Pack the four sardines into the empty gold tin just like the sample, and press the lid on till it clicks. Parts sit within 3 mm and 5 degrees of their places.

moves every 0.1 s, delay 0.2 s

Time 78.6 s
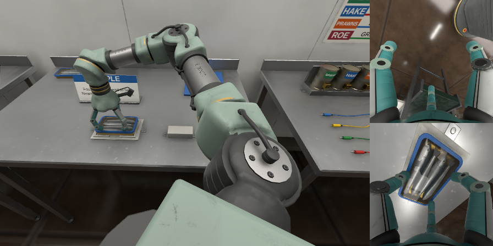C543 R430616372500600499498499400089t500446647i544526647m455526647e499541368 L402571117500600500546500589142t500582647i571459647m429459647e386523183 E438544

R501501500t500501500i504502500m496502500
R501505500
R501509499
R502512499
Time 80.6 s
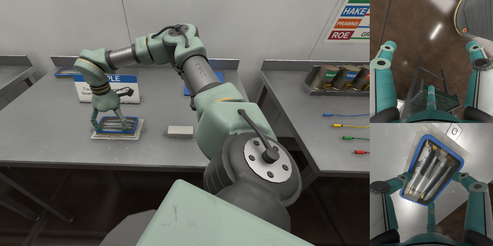C543 R431616372500600500498500400091t500448647i545528648m451528648e500541368 L402571117500600500546500589142t500582647i571459647m429459647e386523182 E438544

Rt500494500i505502499m496502499
R501499499t500486500i512507500m488507500
Rt500481500i519511500m482511500
Rt500481500i518510500m483510500
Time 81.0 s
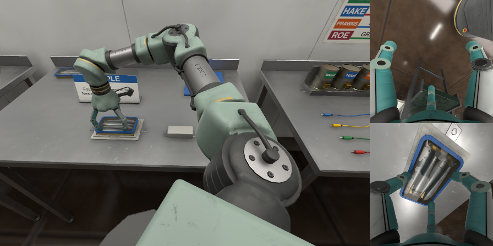C543 R431616372500600500498500400094t500445647i548528647m452528647e500541368 L402571117500600500546500589142t500582647i571459647m429459647e386523182 E438544

R501499499m489506499
Rt500494499
R501499499t500498500
hold
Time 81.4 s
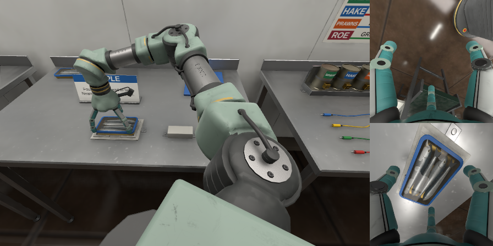C543 R431616372500600500497500400139t500423647i568539647m433539647e499541369 L402571117500600500546500589142t500582647i571459647m429459647e386523183 E438544

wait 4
R501499499
R501499498
hold
R501498498
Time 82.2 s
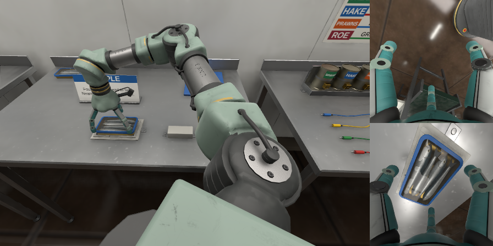C543 R431616372500600500497500400140t500422647i568539647m433539647e500541369 L402571117500600500546500589142t500582647i571459647m429459647e386523183 E438544

R501498498
hold
R501499498
hold
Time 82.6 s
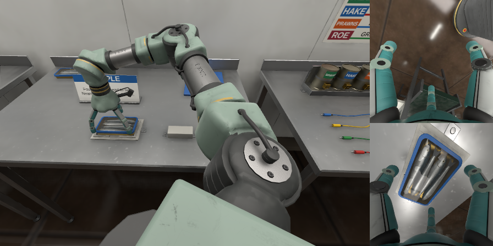C543 R431616372500600500497500400140t500422647i568539647m433539647e500541369 L402571117500600500546500589142t500582647i571459647m429459647e386523183 E438544

R501499498
hold
R501499498
R501500498
R501502499
R501506499
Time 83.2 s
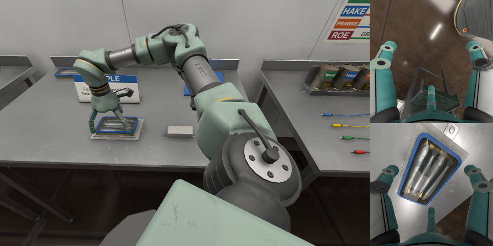C543 R431616371500600500498500400140t500422647i568539647m433539647e500541369 L402571117500600500546500589142t500582647i571459647m429459647e386523183 E438544

R501510500
R501510499
R501507499
hold
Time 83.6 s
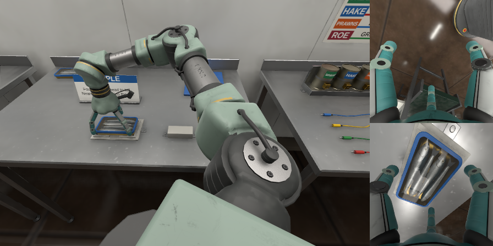C543 R430618371500600500498500400140t500422647i568539647m433539647e499542369 L402571117500600500546500589142t500582647i571459647m429459647e386523183 E438544

hold
R501499500
hold
hold
Rt500505500i497498500m504498500
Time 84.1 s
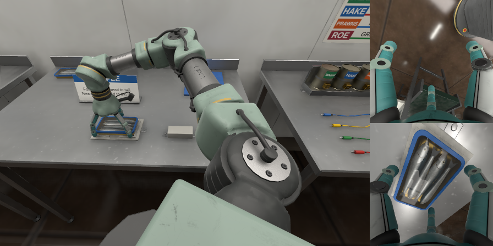C543 R430621371500600500498500400140t500422647i568539647m433539647e499543369 L402571117500600500546500589142t500582647i571459647m429459647e386523183 E438544

Rt500513500i490494500m511494500
Ri490495500
Rt500502500i500501500m501500500
Rt500500502i499498502m502498502
Rt500504502i494495503m507494503
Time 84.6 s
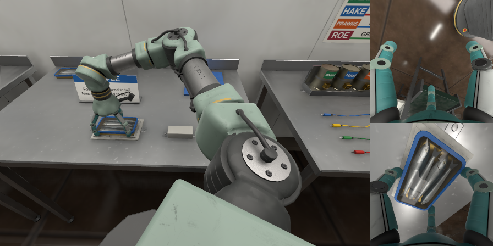C543 R431621371500600500498500400122t500431646i560535647m441535646e499544369 L402571117500600500546500589142t500582647i571459647m429459647e386523182 E438544

Rt500506501i490494502m510493502
Rt500507501i489494501m510493501
Rt500510500i492494500
Rt500511501i495494500m507493500
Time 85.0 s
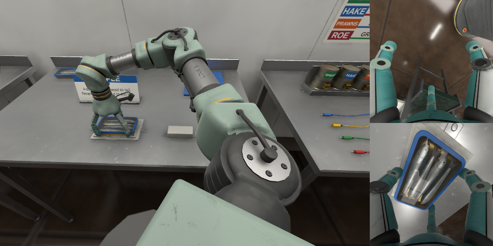C543 R430620371500600500498500400118t500430648i557534649m444534648e499543369 L402571117500600500546500589142t500582647i571459647m429459647e386523183 E438544

Rt500512501
Rt500511501i496493500m506492500
hold
R501497499
R501496499t500510501i497492501m505491501
hold
R501496499m504490500
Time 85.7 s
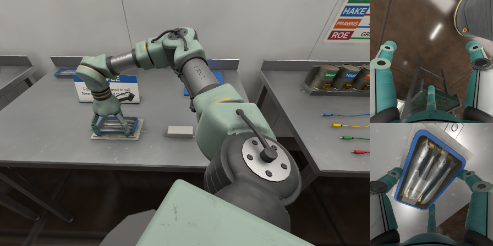C543 R431621371500600500498500400115t500430647i555533648m446533647e499543369 L402571117500600500546500589142t500582647i571459647m429459647e386523183 E438544

hold
hold
Ri498493500m504491501
hold
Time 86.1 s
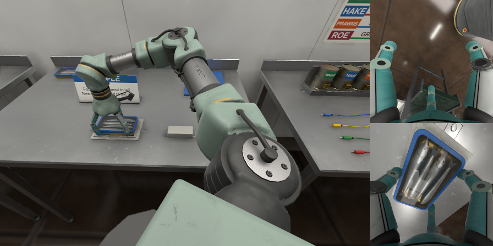C543 R431620371500600500498500400115t500429647i555532648m446532647e499543369 L402571117500600500546500589142t500582647i571459647m429459647e386523182 E438544

hold
R501500500
R501501500i499493500m503491500
R501502500
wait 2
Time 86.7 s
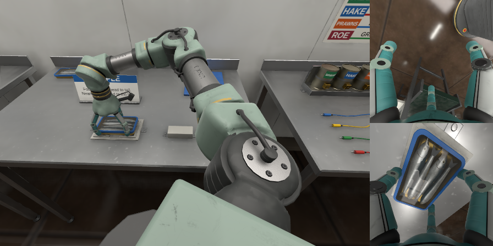C543 R430620371500600500498500400116t500429646i555532648m445532648e499543369 L402571117500600500546500589142t500582647i571459647m429459647e386523183 E438544

hold
Rt500509501i499495500m503494500
Rt500503500i500498500m501498500
Rt500499500i501500500m499500500
Rt500498500i502501500m498501500
Rt500497500i503501500m497501500
Rt500496500i504502500m496501500
Ri508504500m491504500
Rt500499500i507503499
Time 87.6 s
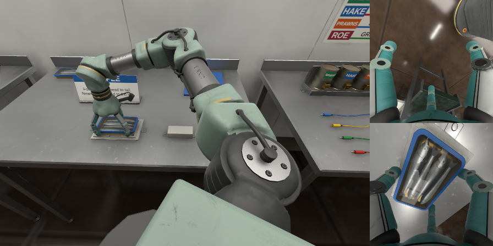C543 R430621371500600500497500400121t500426646i557533648m444534647e499544369 L402571117500600500546500589142t500582647i571459647m429459647e386523183 E438544

Rt500501500i503502499
Rt500502500
R501498499
R501496499i501500500
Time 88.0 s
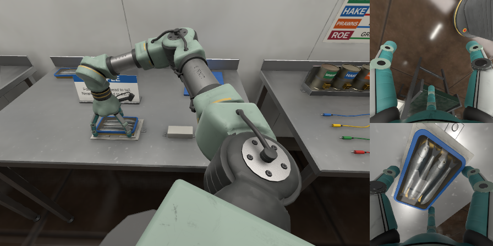C543 R430621371500600500498500400134t500424646i564537647m435538647e499544369 L402571117500600500546500589142t500582647i571459647m429459647e386523183 E438544

R501493499
R501486499t500500501
R502479499
R503473499
R506471498
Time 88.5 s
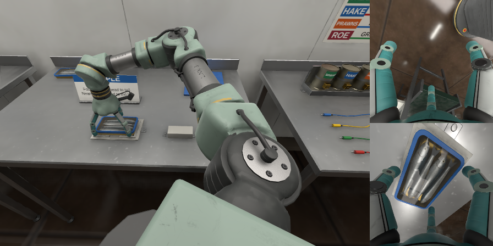C543 R430619371500600500498500400134t500425646i565537647m435538647e499543369 L402571117500600500546500589142t500582647i571459647m429459647e386523183 E438544

R515473496
R525476493
R538477490
R548476487
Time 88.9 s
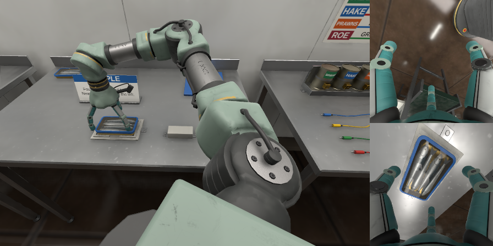C543 R432610370500600500498500400134t500425647i565537647m435538647e502538369 L402571117500600500546500589142t500582647i571459647m429459647e386523183 E438544

R555475486
R556476485
R550479487e546497499
R541482489
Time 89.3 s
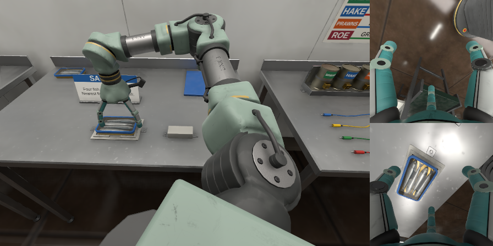C543 R446602367500600501497500400134t500425647i565537647m435538647e517536370 L402571117500600500546500589142t500582647i571459647m429459647e386523182 E438544

R527487492
R516492495
hold
hold
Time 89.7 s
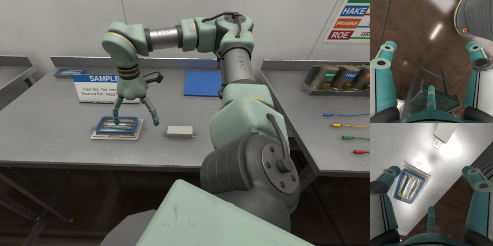C543 R461596363499600500497500400134t500425647i565537647m435538647e532536370 L402571117500600500546500589142t500582647i571459647m429459647e385524183 E438544

hold
hold
hold
hold
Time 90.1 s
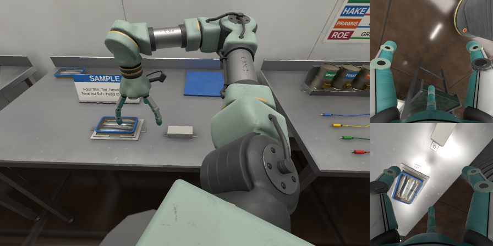C543 R463596363500600500498500400134t500425647i565537647m435538647e533536370 L402571117500600500546500589142t500582647i571459647m429459647e385524183 E438544

hold
hold
hold
hold
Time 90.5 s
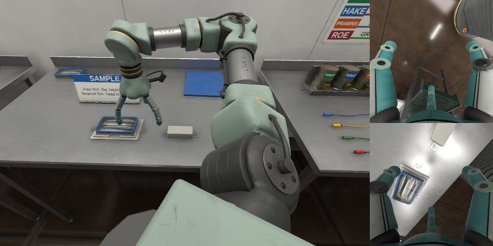C543 R463596363500600500498500400134t500425647i565537647m435538647e533536370 L402571117500600500546500589142t500582647i571459647m429459647e385524183 E438544

hold
hold
hold
hold
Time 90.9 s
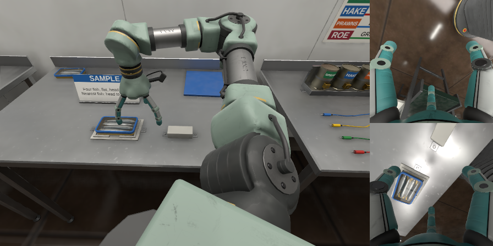C543 R463596363500600500498500400134t500425647i565537647m435538647e533536370 L402571117500600500546500589142t500582647i571459647m429459647e385524183 E438544

done
